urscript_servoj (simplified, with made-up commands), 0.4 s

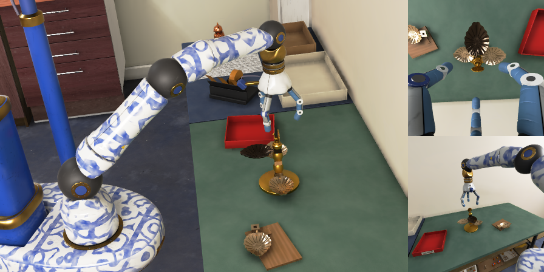R joints -28 44 31 56 158 -85 158, 486 387 235, 1 -1 -100, 26 97 -1, 95, tips 0 -56 147, 48 27 147, -48 28 147. Torso joints 517. Base. Camera 806 -1113 1159, -29 80 -53, 96 28 -10
servoj([-0.4887, 0.7692, 0.5391, 0.9737, 2.7584, -1.4838, 2.7610])
rq_move(84)
set_thumb([0.000, -0.056, 0.147])
set_index([0.048, 0.027, 0.147])
set_middle([-0.048, 0.028, 0.147])
set_torso([0.517])
set_base([0.000, 0.000, 0.0000])

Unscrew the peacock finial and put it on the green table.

servoj([-0.4787, 0.7675, 0.5415, 1.0071, 2.7641, -1.4470, 2.7718])
rq_move(95)
set_thumb([0.000, -0.051, 0.147])
set_index([0.043, 0.025, 0.147])
set_middle([-0.044, 0.025, 0.147])
set_base([0.000, 0.000, -0.0003])
